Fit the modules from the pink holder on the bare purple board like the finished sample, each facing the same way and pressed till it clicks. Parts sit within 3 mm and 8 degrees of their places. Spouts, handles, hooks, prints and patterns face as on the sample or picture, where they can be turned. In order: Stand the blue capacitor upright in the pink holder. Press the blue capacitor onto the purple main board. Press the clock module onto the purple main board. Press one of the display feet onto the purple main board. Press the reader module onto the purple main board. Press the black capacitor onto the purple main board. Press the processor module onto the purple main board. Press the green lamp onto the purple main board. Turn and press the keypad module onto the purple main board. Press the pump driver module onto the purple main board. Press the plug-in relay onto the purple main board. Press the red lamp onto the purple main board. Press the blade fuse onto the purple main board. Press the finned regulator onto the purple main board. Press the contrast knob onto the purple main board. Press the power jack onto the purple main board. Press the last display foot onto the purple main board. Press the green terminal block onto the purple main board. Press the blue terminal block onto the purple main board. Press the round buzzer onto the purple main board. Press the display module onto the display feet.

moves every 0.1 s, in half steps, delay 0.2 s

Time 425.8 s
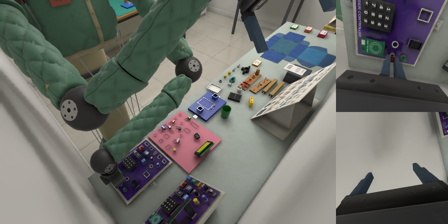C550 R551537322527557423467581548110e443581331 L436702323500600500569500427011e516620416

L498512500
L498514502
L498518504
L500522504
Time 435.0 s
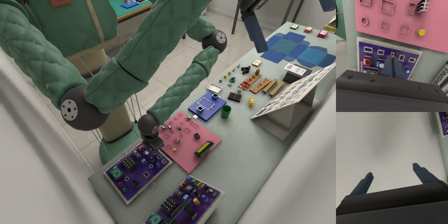C550 R551537322527557423467581548110e442581331 L474702361500600500569499428006e549613456

L496502498
L496508498
L496512500
L498514500
L498516502
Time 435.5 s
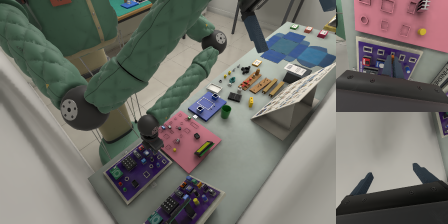C550 R551537322527557423467581548110e442581331 L474704361500600500569500428006e548614456

L498520504
L498530506
L500536508
L500538508
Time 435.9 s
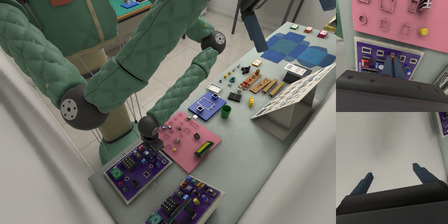C550 R551537323527557422467581548110e442581331 L474705361500600499569499428006e548614456

L496528504
L496514504
L496506502502500500500
L496500500
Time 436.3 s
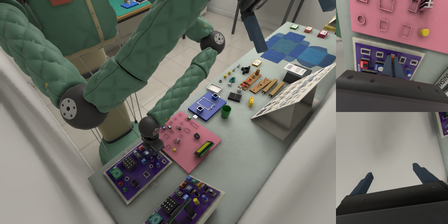C550 R551537322527557423467581548110e442582331 L474706361500600499569499428006e548615456

L496494500
hold
hold
L496496500500500500510
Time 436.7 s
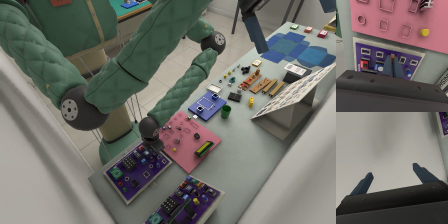C550 R551537322527557423467581548110e442582331 L474706361500600500569500428006e548615456

L496498500
hold
hold
hold
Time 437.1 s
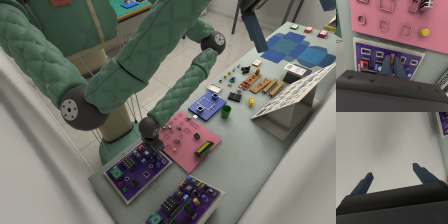C550 R551537322527557423467581548110e442581331 L474706361500600500569500428016e548615456

hold
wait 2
L500480502e506488494
L508466506e514480500
L537462521500494500500e529474525
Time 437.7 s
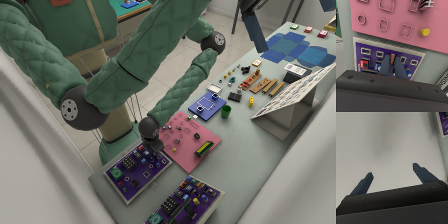C550 R551537322527557423467581548110e442581331 L474706361500600500569500428016e548614456

L565470538500488500510e537472555
L587482550500484500500e542470573
L595492556500482500500e538470577
L583502550500482500500
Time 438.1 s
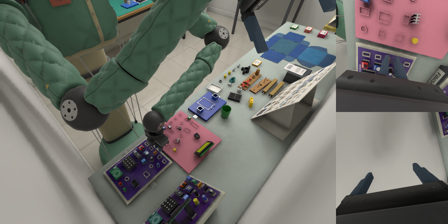C550 R551537322527557423467581548110e442581331 L484699366500600500573500432016e556608467

L567506538500484500500
L543512523500490500500
L522514513
L508510506
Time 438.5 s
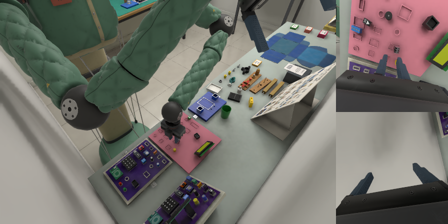C550 R551537322527557422467581548110e442582330 L501700376499600500581500441026e560605479

hold
hold
hold
hold
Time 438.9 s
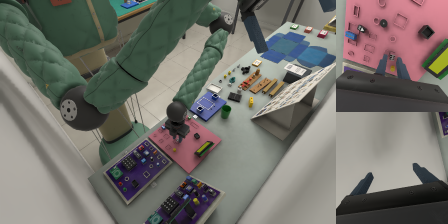C550 R551537322527557423467581548110e442582330 L503702377500600500581500442026e561605481

hold
hold
hold
L498512500
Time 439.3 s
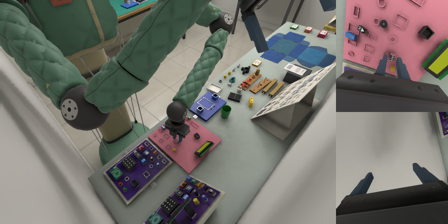C550 R551537322527557423467581548110e442582331 L503702377500600500581500442026e561605481

L498526500502500498500
L498528502
L498520502
L498510502
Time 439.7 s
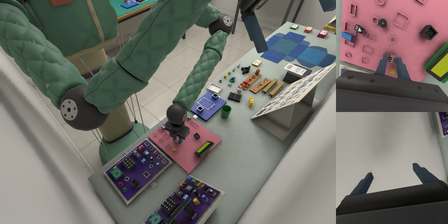C550 R551537322527557423467581548110e442582331 L503707377500600501581500442026e559607480

hold
hold
L498498500500500500474
hold
hold
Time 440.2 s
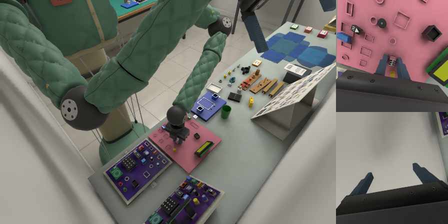C550 R551537322527557423467581548110e442582331 L503708377500600501581500442026e559607480

hold
hold
hold
L494480498
L488464492
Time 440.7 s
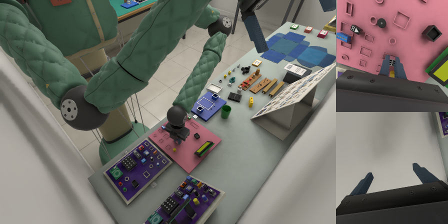C550 R551537322527557423467581548110e442582331 L503708377500600501581500442013e559607480

L469452475500506500500e501490464
L445456455500512500500e492498438
L424468434500518500500e478510413
L416486428500518500500e464520405
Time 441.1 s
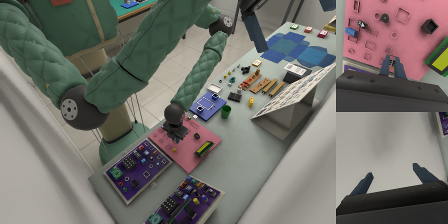C550 R551537322527557422467581548110e442582330 L497700372500600500579500438013e559606474

L424498434500518500500
L441504449500516500500
L459510467498510500500
L476514483
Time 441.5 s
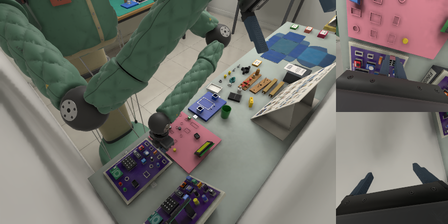C550 R551537322527557423467581548110e442581331 L482700358500600501570501429013e552610457

L490510494
hold
hold
hold
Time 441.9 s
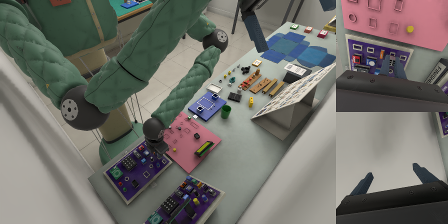C550 R551537322527557422467581548110e442581331 L479702356500600500569500428013e550611454

L496502500
L498508502
L498512502
L498512502
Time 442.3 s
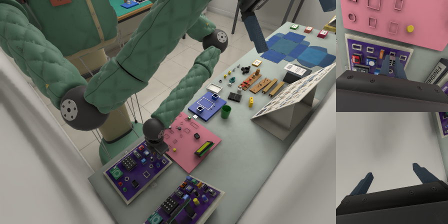C550 R551537322527557423467581548110e442581331 L479703355500600500569500428013e549612454

L498516502
L498522504
L498528506
L498532506
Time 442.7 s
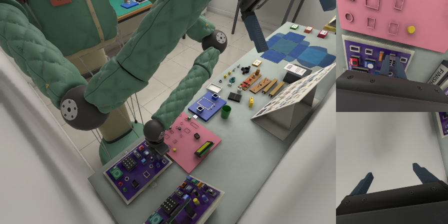C550 R551537322527557422467581548110e442581331 L480705356500600500569500428013e548613454

L498530506
L498528506
L498518504
L498508502
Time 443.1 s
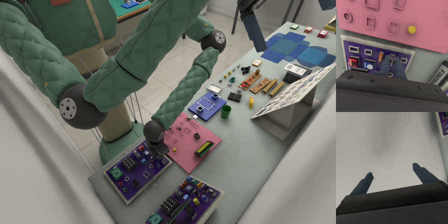C550 R551537322527557422467581548110e442582331 L479706356500600500569500428013e548613454

L496500502
L496496500
L496494500
L496494500500500500500
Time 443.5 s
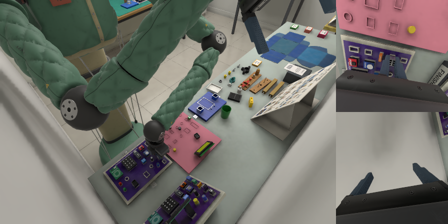C550 R552538322527557423467581548110e442582331 L479706356500600500569500428013e548613454

hold
hold
L496496500500500500510
L496498500500500500509
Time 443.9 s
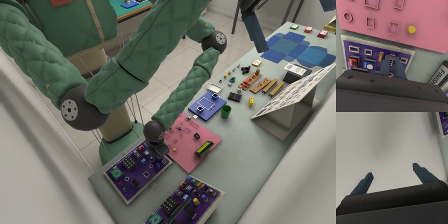C550 R551537322527557423467581548110e442581331 L479706356500600500569500428013e548613454

hold
hold
hold
hold
hold
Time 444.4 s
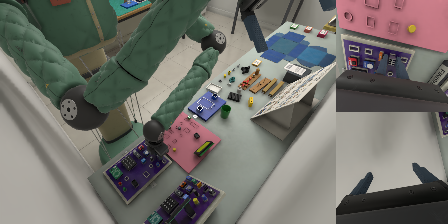C550 R551537322527557423467581548110e442581331 L479706356500600500569500428022e548613454

hold
L498482500e506488490
L502466502
L516448510
L534444519
L561458530
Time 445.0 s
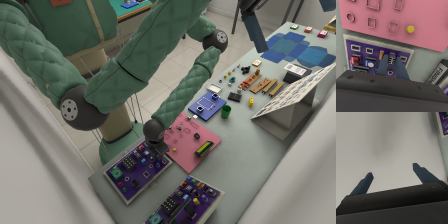C550 R551537322527557423467581548110e442581331 L480702356500600500569500428022e551610455

L575486538500500500505
L569512534
L547528523
L524532511
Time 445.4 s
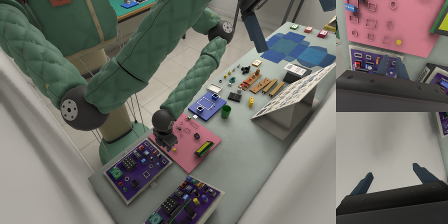C550 R551537322527557423467581548110e442581331 L493696362500600500569500428027e558604466

L508528504
L498516502
hold
hold
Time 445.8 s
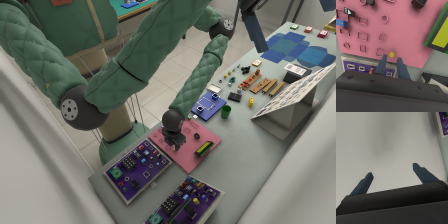C550 R551537322527557423467581548110e442582330 L498702364500600500569500428027e558606468

L498496500
hold
hold
L496506500
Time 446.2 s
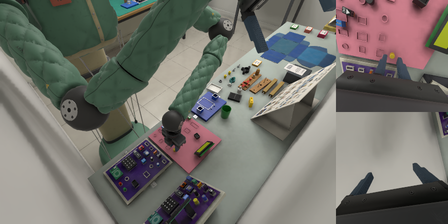C550 R551537322527557423467581548110e442581331 L498702365500600500569500428027e558606468

L496514500
L498522500e494506488
L500522500
L500518502
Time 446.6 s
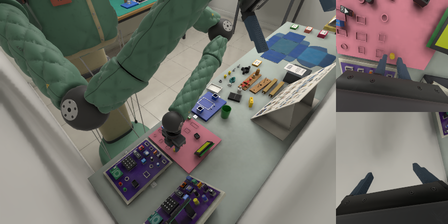C550 R551537322527557423467581548110e442582331 L498705365500600500569500428027e557607467

L496512502
hold
hold
L498498502500500500473
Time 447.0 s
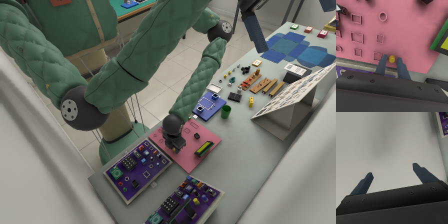C550 R551537322527557423467581548110e442582331 L498709365500600500569500428027e556608467

hold
hold
L498496500
hold
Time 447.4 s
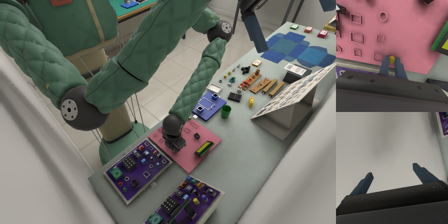C550 R551537322527557423467581548110e442582331 L498709365500600500569500428013e556608467

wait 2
L496482500
L494464498
L482444488
L463436475
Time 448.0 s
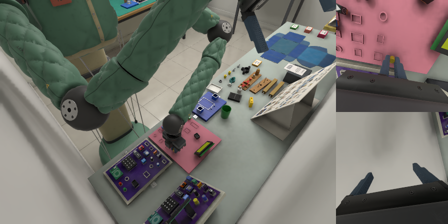C550 R551537322527557423467581548110e442582331 L498706365500600500569500428013e557607467

L433446454
L410468436e462514411
L406488432
L410500436
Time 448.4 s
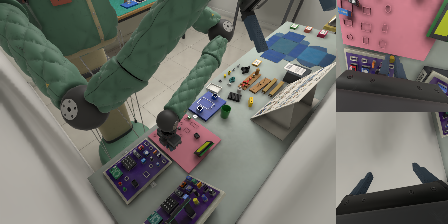C550 R551537322527557422467581548110e442582330 L489696358500600500569500428013e554607456

L431516454
L447526465
L470530481
L486524492
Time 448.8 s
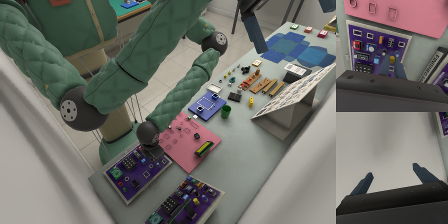C550 R551537322527557423467581548110e442581331 L472698345500600500569500428013e544612443

L494514498
L498504500
hold
hold
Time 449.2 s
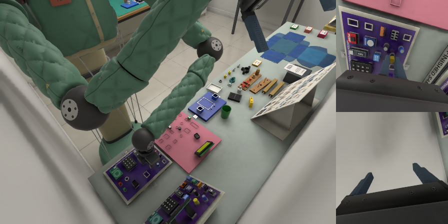C550 R551537322527557422467581548110e442581331 L470702344500600500569500428013e542614442

L498502500
L498506500
L498510502
L498512502
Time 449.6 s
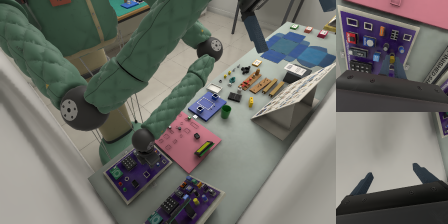C550 R551537322527557423467581548110e442581331 L470703344500600500569500428013e541615442

L496516502
L496520502
L498528504
L498532506e490508494
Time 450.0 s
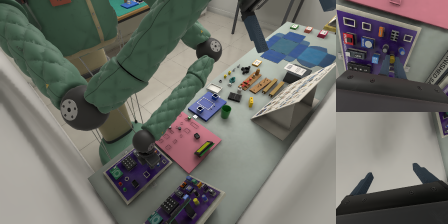C550 R551537322527557422467581548110e442581331 L470705344500600500569500428013e541616442

hold
L498522506
L498514504
L498504502502500498500
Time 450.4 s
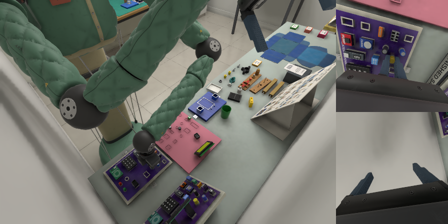C550 R551537322527557422467581548110e442581331 L470706344500600499569500428013e541615441

L498498500
L496494500
hold
hold
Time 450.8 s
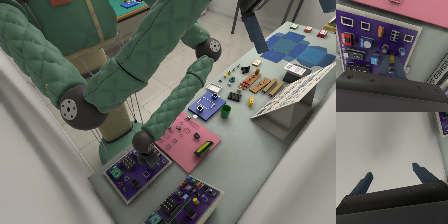C550 R551537322527557423467581548110e442581331 L470706344500600500569500428013e541615441

hold
hold
L496496500500500500510
hold
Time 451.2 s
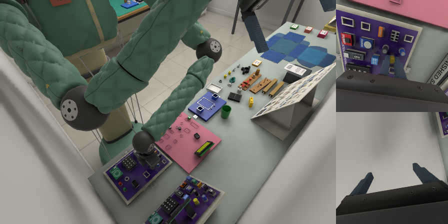C550 R551537322527557423467581548110e442581331 L470706344500600500569500428013e541615441

L498498500
L498500500
hold
hold
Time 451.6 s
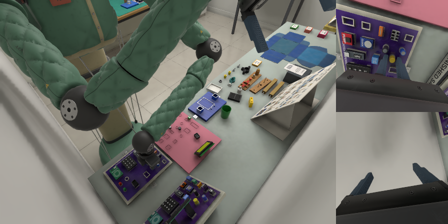C550 R551537322527557423467581548110e442581331 L470706343500600500569500428023e540615441

hold
hold
L498478502
L500458508
L511444532500502500500
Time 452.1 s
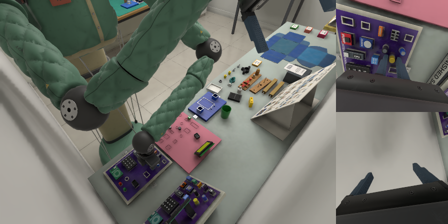C550 R551537322527557423467581548110e442581331 L470706344500600500569500428023e541615441

L524444565500506500506
L539462601500510500500
L545486623500514500500e558470597
L551498635502516500500e559466609
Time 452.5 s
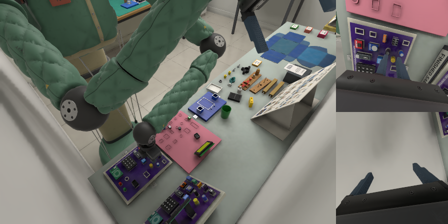C550 R551537322527557423467581548110e442581331 L474695353500600500567500426027e550610452

L549498633502516500500e553464611
L547498629502516500500
L543500619500516500500
L536514599500512500500
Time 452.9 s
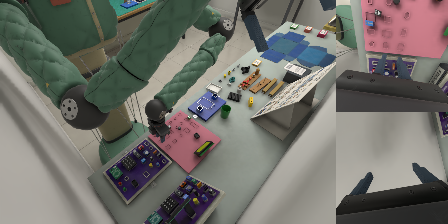C550 R551537322527557422467581548110e442581331 L485695381500600500558500419029e562602476

L528528575
L515532542502502500500
L504532518
L498518502
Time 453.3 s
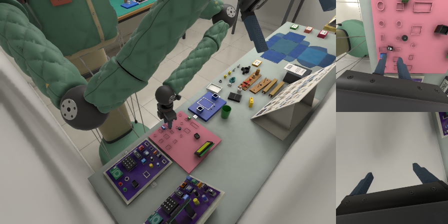C550 R551537322527557422467581548110e442582330 L492698399500600500552500415029e565599492

L498506500
hold
hold
L496506502500498500500
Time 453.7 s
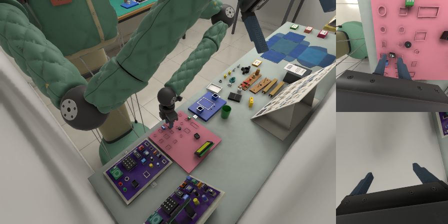C550 R551537322527557423467581548110e442582330 L493702400500600500552500415029e564600492

L496514502
L498522500500498498500
L498524500500498498500e496508490
L498520500e498504490
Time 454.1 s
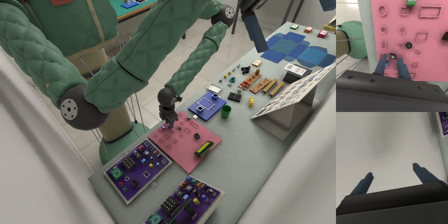C550 R551537322527557423467581548110e442582331 L493704401500600500553500415029e563602492

L498510500
L498504500
hold
hold
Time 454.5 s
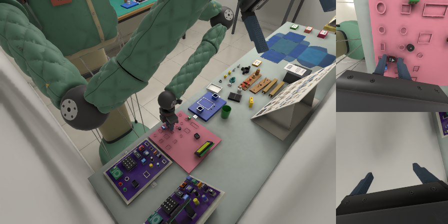C550 R551537322527557423467581548110e442582330 L493709400500600500553500416029e563602491

L496496500500500500471
hold
hold
L498498500
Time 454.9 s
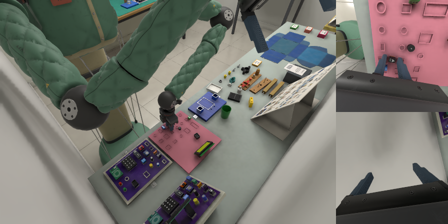C550 R551537322527557423467581548110e442582330 L493709400500600500553500416019e563602491

hold
hold
L498482500
L498464496
L493442478500498500500
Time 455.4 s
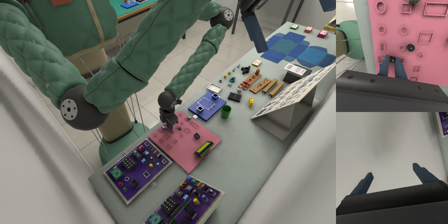C550 R551537322527557423467581548110e442582330 L493708400500600500553500416016e563602491

L489432454500496500500
L486446416500492500500
L481470388500488500500
L479486374500484500500e473520391
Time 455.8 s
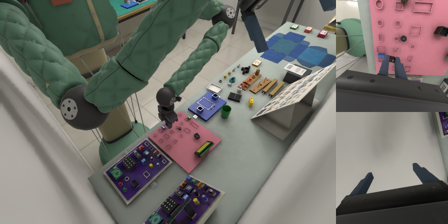C550 R551537322527557422467581548110e442582330 L491696391500600500556500417016e564600484

L479494372500484498500e467520391
L479500380500484498500e463522399
L481504390498486500500e460522409
L486514414498490500500e464518427
